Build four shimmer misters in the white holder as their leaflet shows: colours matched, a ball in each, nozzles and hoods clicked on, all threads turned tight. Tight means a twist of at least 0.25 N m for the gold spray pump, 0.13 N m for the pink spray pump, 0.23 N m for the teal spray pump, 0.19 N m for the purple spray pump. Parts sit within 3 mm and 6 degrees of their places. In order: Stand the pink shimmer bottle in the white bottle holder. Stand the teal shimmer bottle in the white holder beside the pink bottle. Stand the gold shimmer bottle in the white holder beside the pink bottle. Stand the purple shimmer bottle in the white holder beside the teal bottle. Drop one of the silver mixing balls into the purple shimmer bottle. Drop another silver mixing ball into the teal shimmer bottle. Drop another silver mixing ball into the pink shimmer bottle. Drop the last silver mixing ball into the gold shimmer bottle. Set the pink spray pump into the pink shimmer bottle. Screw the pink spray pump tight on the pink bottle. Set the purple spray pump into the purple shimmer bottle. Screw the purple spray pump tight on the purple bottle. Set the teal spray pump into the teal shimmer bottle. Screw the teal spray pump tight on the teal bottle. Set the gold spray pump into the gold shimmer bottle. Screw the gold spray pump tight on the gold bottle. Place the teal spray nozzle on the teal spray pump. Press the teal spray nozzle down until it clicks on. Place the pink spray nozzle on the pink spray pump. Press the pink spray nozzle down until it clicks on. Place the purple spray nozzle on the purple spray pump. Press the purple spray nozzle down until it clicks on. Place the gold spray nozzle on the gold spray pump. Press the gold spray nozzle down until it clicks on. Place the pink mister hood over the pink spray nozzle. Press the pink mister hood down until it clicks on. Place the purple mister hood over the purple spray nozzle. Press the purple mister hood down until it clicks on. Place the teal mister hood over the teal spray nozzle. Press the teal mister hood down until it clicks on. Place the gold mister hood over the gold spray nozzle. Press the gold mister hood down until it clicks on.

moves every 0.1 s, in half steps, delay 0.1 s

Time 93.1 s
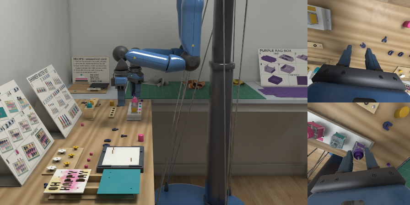C513 R475610767500600500434500575034e549548798 L463600675500600500500500400040e542549686

R500500500500394500500
R500500500500384500500
R500500500500384500500
R500500500500384500500
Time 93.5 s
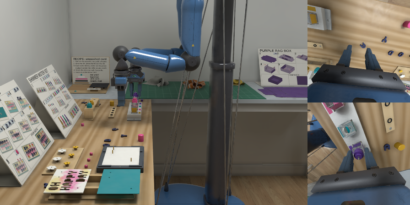C513 R475610767500600500400500500034e549548798 L463599675500600500500500400040e542549686

R502500500500410500500
R502500500500456500500
hold
hold
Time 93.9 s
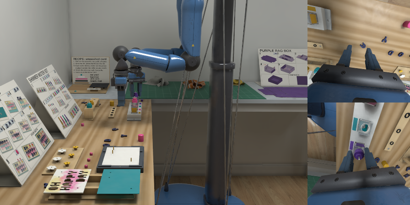C513 R475610767500600500409500460034e549548798 L463599675500600500500500400040e542549686

R500498500500502500484
hold
R500500500500500500500
hold
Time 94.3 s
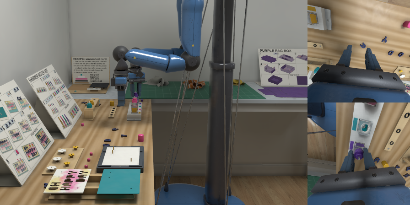C513 R475610767500600500408500460026e549548798 L463599675500600500500500400040e542549686

R500500500500508500500
R500500500500550500500
R500500500500594500500
R500500500500612500500
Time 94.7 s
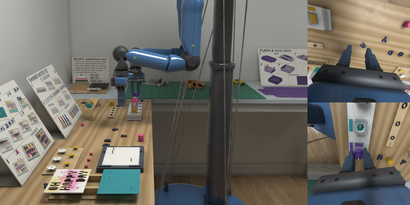C513 R475610767500600500400500497025e549548798 L463600675500600500500500400040e542549686

R500500500500616500500
R500500502500618500500
R500500502500610500500
R500500502500568500500
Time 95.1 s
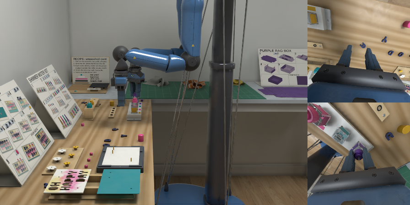C513 R475610767500600500432500573027e549548798 L463600675500600500500500400040e542549686

R502500500500526500500
hold
R500500500
R500500500500502500514
hold
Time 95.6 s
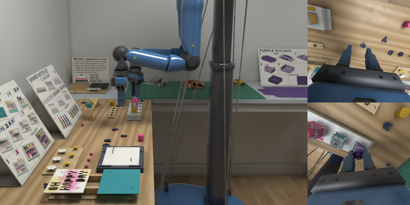C513 R475610767500600500440500580026e549548798 L463600675500600500500500400040e542549686

hold
hold
hold
hold
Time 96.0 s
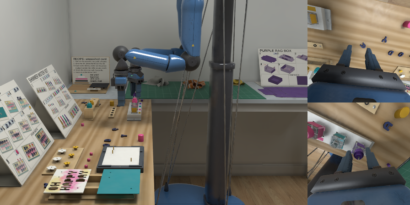C513 R475610767500600500440500580040e549548798 L463599675500600500500500400040e542549686

R500494500500498500500 L496498502
R496472502500488500500 L482498518
R489448507500474500500 L465500534
R468440520500448500500 L447502552
R445446534500424500500 L434502563
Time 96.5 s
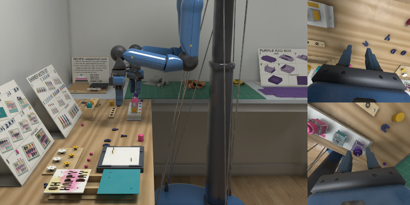C513 R473602769500600500429500570040e547549797 L458599680500600500500500400040e535549686

R425468546502414500500 L429502566
R415492553502410500500 L429502566500498500500
R412512556500406500500 L431504568
R412522556500404500500 L431506568
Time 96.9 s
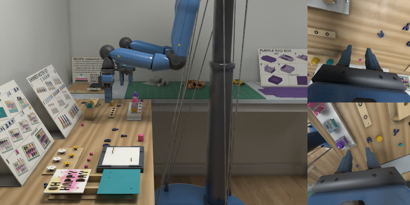C513 R457597779500600500401500511040e533549793 L442600695500600499501499400040e520547688

R414530556502404500500 L431508568
R415538553500404502500 L431510568
R415542553500404502500 L433516566
R417546551500404502500 L436522561
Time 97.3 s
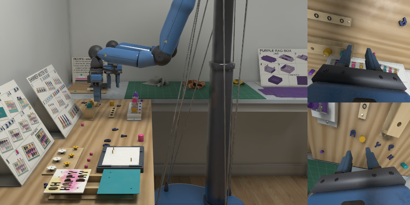C513 R438605792500600499419500442040e515546794 L427603711501600499501499400040e503541695

R421550549500404502500 L452532543
R427552546500410502500 L475538525502500502500
R443546534502436502500 L491536509
R464536520502464502500 L498530502
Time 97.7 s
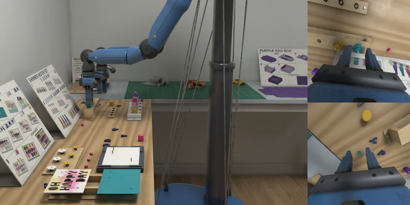C513 R421616803501600499473499404040e497539797 L418610719500600500501500400040e494536699

R483520510 L502518500
R496506502500496502500
hold
hold
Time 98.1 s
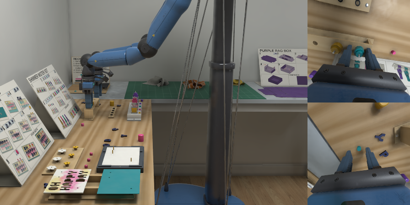C513 R417619805500600500484500401040e493537798 L418614720500600500501500400040e493536699

L500500500500500500480
hold
hold
hold
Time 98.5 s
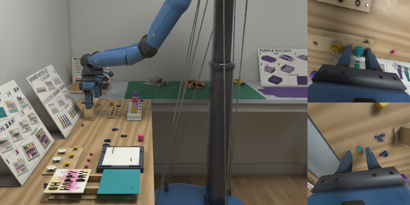C513 R417620805500600500484500401040e494537798 L418614720500600500501500400031e493536699

hold
hold
L500496500500498500500
L500476500500492500493
L502450500500484500504
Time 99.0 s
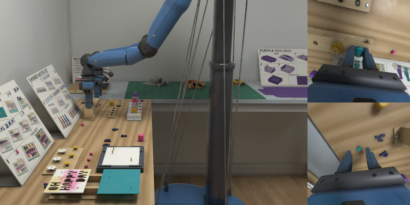C513 R417620805500600500484500401040e494537798 L418613720500600500502500400026e494536698

L506426501500464500500
L513414507500446500500
L534420518500436498500
L560434532500432498500
